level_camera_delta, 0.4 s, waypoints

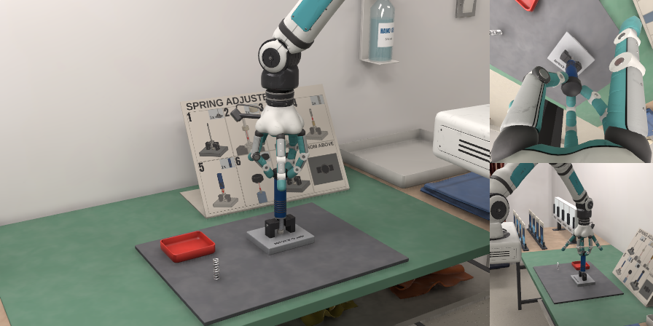R 67 480 1327, 0 100 0, 96 0 29, 30, tips 0 -22 146, 100 -32 140, 13 19 147, -14 19 146, -103 -33 138. Camera 1417, -1 33 94, 100 2 0

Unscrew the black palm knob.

R500499500500403500485t500509496i499500500m496491496r507493496l504501503
